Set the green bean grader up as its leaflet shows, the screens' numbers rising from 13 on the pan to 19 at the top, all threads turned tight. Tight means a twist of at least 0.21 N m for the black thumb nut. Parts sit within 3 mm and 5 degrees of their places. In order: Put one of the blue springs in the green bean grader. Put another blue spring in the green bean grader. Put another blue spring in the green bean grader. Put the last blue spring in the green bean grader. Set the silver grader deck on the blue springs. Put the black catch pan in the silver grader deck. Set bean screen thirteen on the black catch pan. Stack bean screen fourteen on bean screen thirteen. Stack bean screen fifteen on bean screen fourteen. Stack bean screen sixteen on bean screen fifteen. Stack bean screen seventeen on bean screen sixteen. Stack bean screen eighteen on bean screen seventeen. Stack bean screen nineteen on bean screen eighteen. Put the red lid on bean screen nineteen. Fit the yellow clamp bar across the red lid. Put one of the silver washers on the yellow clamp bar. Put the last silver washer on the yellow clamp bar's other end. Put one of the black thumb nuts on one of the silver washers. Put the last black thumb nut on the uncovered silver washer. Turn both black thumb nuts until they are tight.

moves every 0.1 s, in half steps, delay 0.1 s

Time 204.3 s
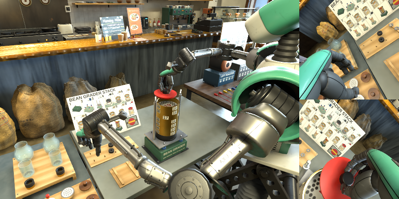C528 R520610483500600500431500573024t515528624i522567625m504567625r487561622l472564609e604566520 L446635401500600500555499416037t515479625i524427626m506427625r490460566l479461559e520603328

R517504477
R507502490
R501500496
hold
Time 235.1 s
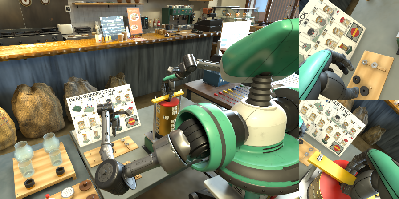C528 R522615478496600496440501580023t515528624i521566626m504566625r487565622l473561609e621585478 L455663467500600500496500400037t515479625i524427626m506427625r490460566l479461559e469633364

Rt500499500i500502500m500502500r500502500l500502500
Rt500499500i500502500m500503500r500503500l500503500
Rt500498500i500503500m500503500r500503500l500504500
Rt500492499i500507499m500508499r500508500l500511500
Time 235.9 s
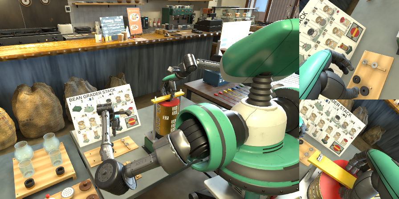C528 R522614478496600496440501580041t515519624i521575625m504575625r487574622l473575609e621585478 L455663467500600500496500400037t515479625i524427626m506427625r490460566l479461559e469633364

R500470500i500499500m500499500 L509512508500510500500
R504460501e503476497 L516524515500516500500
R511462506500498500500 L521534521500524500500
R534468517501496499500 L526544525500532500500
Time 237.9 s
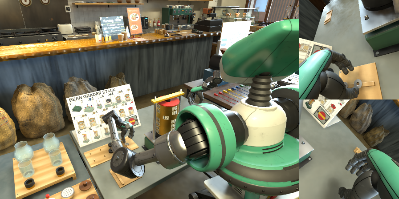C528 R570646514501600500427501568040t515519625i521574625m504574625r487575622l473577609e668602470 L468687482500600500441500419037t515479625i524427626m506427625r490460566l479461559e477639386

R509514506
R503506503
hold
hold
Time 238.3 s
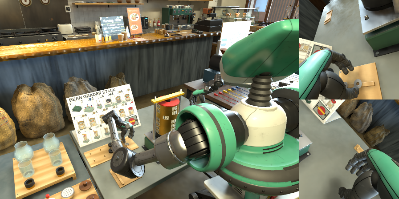C528 R572651516501600500427501568040t515519625i521574625m504574625r487575622l473577609e670603469 L468687482500600500441500419037t515479625i524427626m506427625r490460566l479461559e477639386

hold
L496520499500502500500
L493538499
L494546500
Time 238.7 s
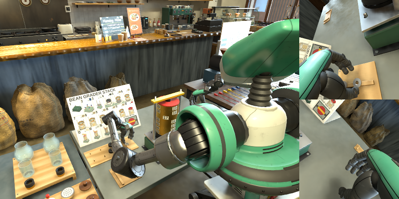C528 R572651516501600500427501568040t515519625i521574625m504574625r487575622l473577609e670603469 L468689482500600500440500420037t515479625i524427626m506427625r490460566l479461559e478639386

L499540501
L500526500
hold
hold
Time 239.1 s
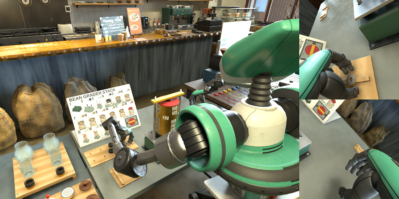C528 R572651516501600500427501568040t515519625i521574625m504574625r487575622l473577609e670603469 L467696482500600500440500420037t515479625i524427626m506427625r490460566l479461559e480640388

Lt500496500i500503500m500503500
Lt500490500i500509500m500508500
Lt500486500i500513500m500512500
Lt500488500i500512500m500512500
Lt500494498i499503499m500502499
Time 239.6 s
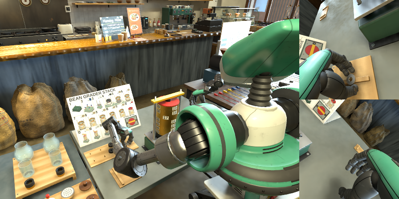C528 R572651516501600500427501568040t515519625i521574625m504574625r487575622l473577609e669603469 L467696482500600500440500420022t515472625i524435626m506435625r490460566l479461559e480640387

Lt501491497i499501499m500502498r500500498l500500498
Lt501487495i499503498m500504497r500500497
Ll500500497
Li499506498m500507498r500500497
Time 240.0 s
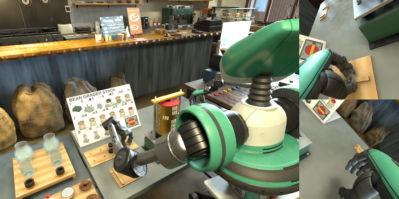C528 R572651516501600500427501568040t515519625i521574625m504574625r487575622l473577609e669603469 L467696482500600500440500420016t515468624i524438625m506436625r490460564l479461558e480640387

Lt500490497r500500497l501499498
Lt500493498i499503499m500505498r500500497l501499498
L500496500r500500497l500499498
L500478500l500500498
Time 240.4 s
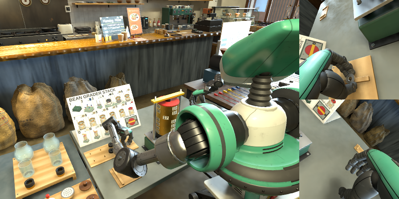C528 R572651516501600500427501568040t515519625i521574625m504574625r487575622l473577609e670603469 L467696482500600500440500420016t515468624i523439625m506436625r490460561l479460555e480640387

L503454500r500499497l500500498
L513426504
L523406508500498500500
L537396514500494500500r500499499l500499499
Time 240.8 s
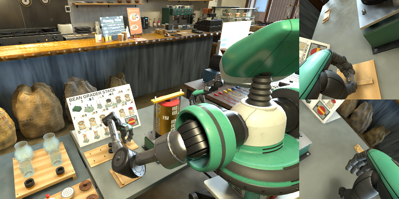C528 R572651516501600500427501568040t515519625i521574625m504574625r487575622l473577609e670603469 L468688482500600500440500420016t515468624i523439625m506436625r490459558l479459553e478639386

L545394516500494500500t500491498m500505498
L554396519500494500500t500490498i500504499m500506498r499499499l500499499
L555398521500492500500t500489497i500505499r499499499
L558398521500492497500t500490497i500504499
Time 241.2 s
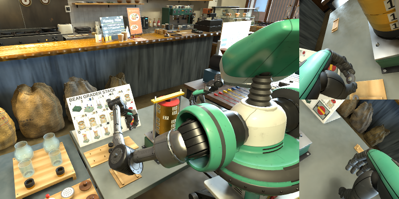C528 R572651516501600500427501568040t515519625i521574625m504574625r487575622l473577609e670603469 L477666485499600500443500418016t515468624i523439625m506436625r490458557l478458552e475636387

L558398521500492497500t500489497r500499499
L558398521500492500500t500491498i499503499
L557400522500492500500t500493498i499502499m499505498
L560400522500492500500
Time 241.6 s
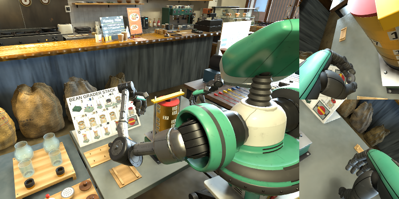C528 R572651516501600500427501568040t515519625i521574625m504574625r487575622l473577609e669603469 L489645490500600500449500414016t515468624i524439625m507436625r490457556l478458551e476631394

L562400519500492500500
L568402516500490500500
L572406512499488499500
L579414508500488500500
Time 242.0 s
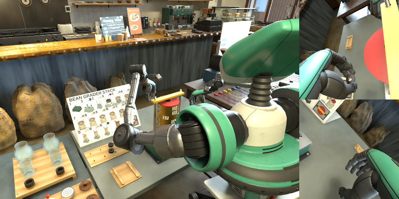C528 R572651516501600500427501568040t515519625i521574625m504574625r487575622l473577609e669603469 L502625494500600500454500411016t515468624i524439625m506436625r490457556l478458551e478624406

L586420503501490499500
L596432496501488499500
L600442489500488500500
L602456482500488500500t499491498i500503499
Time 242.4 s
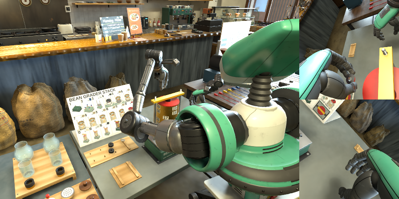C528 R572651516501600500427501568040t515519625i521574625m504574625r487575622l473577609e669603469 L520608494500600500462500407016t515468624i524439625m506436625r490457556l478458551e484616416

L597468478500488500500t499490497i500504499m500506498e524470527
L575484481500492500500t500489497e509470514
L548492485500496500500e501478507
L524500490499498499500m500507497
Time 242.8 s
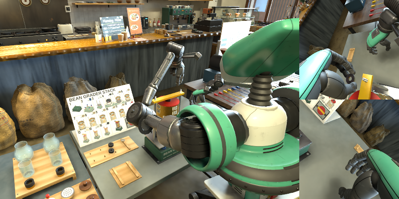C528 R572650516501600500427500568040t515519625i521574625m504574625r487575622l473577609e669603469 L539601491499600501470500405016t514468624i524439625m506436625r490457556l478458551e489610422

L511500494
R500498500
hold
L500498500
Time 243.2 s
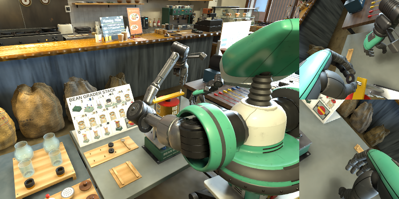C528 R572651516501600500427501568040t515519625i521574625m504574625r487575622l473577609e669603469 L543601489500600500471500404015t515468624i524439625m506436625r490457556l478458551e490609423

hold
hold
L499514499
L497528500
L494536500
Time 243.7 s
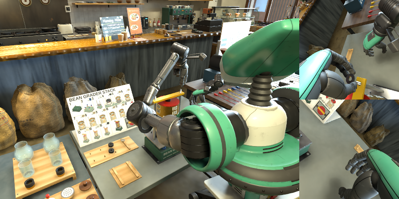C528 R572651516501600500427501568040t515519625i521574625m504574625r487575622l473577609e670603469 L542603489500600500471500404015t515468624i524439625m506436625r490457556l478458551e490610422

L494534500
L496526499
L499516499
L500508500
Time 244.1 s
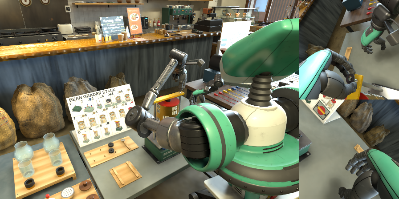C528 R572651516501600500427501568040t515519625i521574625m504574625r487575622l473577609e670603469 L541609489500600500471500404015t515468624i524439625m506436625r490457556l478458551e488614420

hold
hold
hold
hold
L500506500
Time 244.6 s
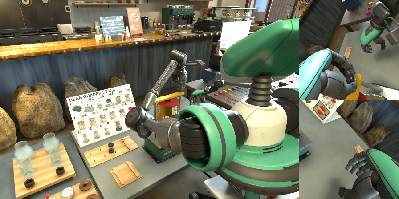C528 R572651516501600500427501568040t515519625i521574625m504574625r487575622l473577609e670603469 L542610489500600500471500404015t515468624i524439625m506437625r490457556l478458551e488615419

L500514500t500492498i499503499m500505498
Lt500497500i500501500m500502500
Lt500501500i500499500m500499500
L499500499t500501500i500498500
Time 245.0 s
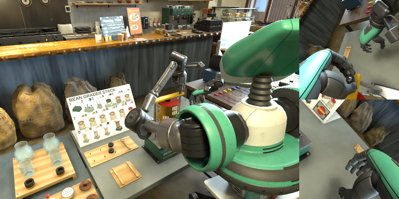C528 R572651516501600500427501568040t515519625i521574625m504574625r487575622l473577609e670603469 L542612489500600500471500404017t515469625i524439625m506436625r490457556l478458551e488616419

Lt500501500i500498500m500498500
Lt500502500i500497500m500497500
L500500500t500507500i500494500m500494500r500501501l500501501
Lt500509499i500493500m500494500r500503503l500500503
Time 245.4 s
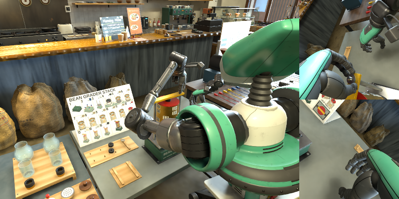C528 R572651516501600500427501568040t515519625i521574625m504574625r487575622l473577609e670603469 L541612489500600500471500404021t515471625i524436625m506433625r490457556l478458551e488616419

Lt500509499m500497500r500502506l501502505
Lt500504499l500501503
L500496500t500499500r500500503l501502504
L500480500r500500502
